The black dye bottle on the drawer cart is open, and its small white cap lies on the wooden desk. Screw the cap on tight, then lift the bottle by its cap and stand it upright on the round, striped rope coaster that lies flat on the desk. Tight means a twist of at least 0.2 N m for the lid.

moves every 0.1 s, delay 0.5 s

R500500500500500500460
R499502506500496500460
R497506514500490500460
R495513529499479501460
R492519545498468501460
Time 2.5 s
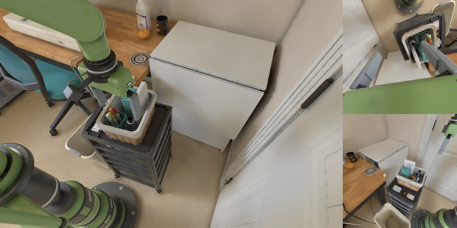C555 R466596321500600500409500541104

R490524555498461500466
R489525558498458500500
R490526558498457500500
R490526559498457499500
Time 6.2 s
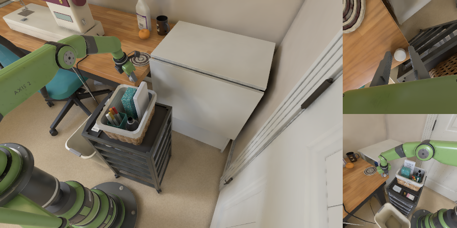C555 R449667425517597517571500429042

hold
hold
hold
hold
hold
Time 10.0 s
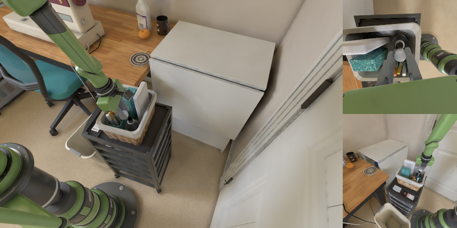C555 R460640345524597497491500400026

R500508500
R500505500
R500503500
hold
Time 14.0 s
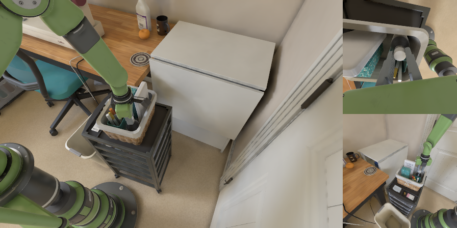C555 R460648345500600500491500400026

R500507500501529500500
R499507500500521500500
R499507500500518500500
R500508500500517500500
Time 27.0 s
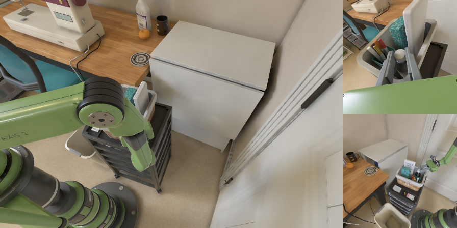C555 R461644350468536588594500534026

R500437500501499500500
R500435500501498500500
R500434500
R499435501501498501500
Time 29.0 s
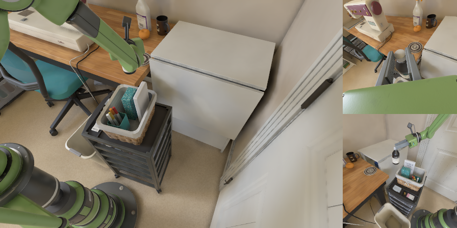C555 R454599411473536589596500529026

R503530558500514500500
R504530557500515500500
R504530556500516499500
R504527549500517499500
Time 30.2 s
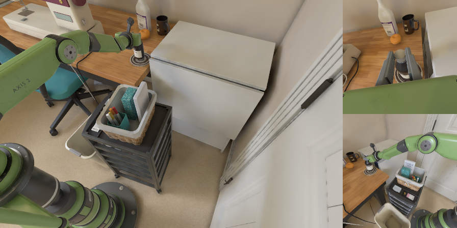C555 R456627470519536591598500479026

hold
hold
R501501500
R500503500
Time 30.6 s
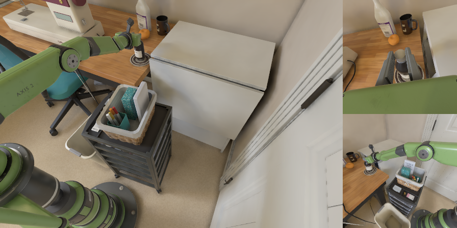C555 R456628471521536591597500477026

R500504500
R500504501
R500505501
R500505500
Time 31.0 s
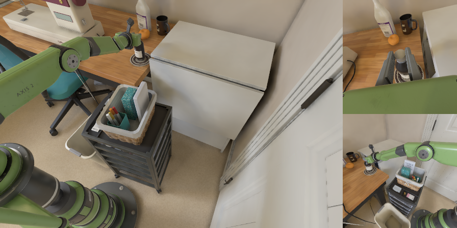C555 R456629471521536591597500477026

R500505500
R501504500
R500500500
hold
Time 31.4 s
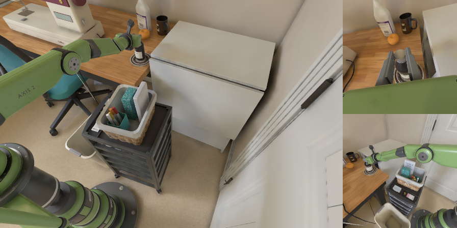C555 R456631471521536591597500477026

hold
hold
hold
hold
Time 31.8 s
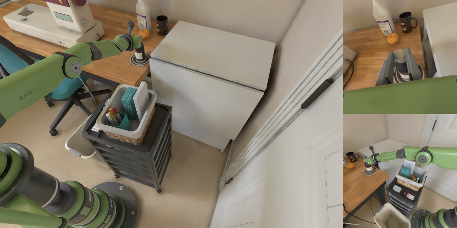C555 R456631471521536591597500477026

R500500500500500500519
hold
hold
hold
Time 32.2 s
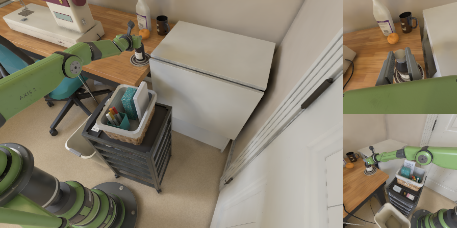C555 R456631471521536591597500477026

R500500500500501500520
hold
R499499499500500500500
R498495494
R497490487
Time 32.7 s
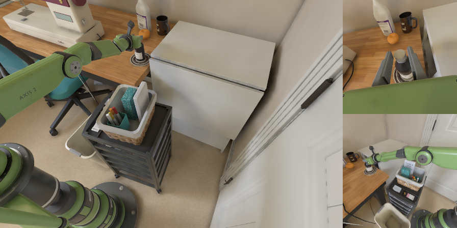C555 R456631471521536591597500477045

R496484479
R494480472
R493477468
R492477467
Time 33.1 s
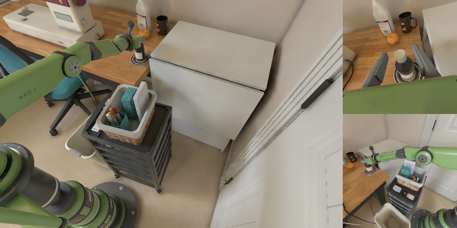C555 R456631470521536591597500477062

R492481471
R494488480
R497494489
hold
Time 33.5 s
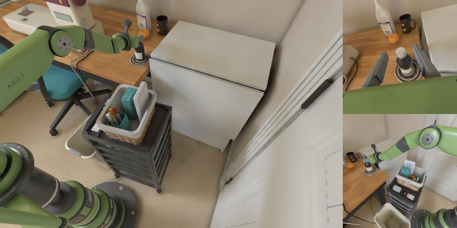C555 R454623460522536591597500476062

hold
R499500501
hold
hold
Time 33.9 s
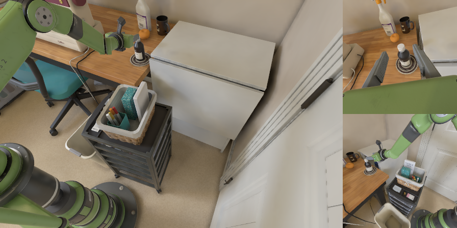C555 R452617451522536591597500476062

hold
hold
hold
hold
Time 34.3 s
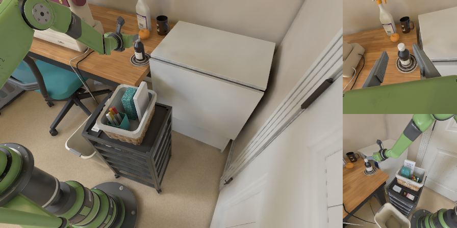C555 R451617451522536591597500477062

hold
hold
hold
hold
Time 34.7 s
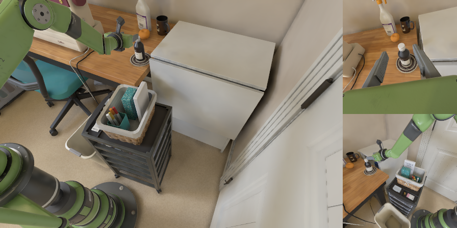C555 R451617451522536591597500477062

hold
hold
hold
hold
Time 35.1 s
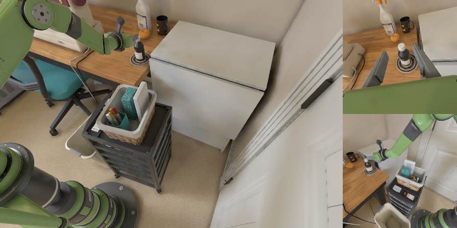C555 R451617451522536591597500477062

done
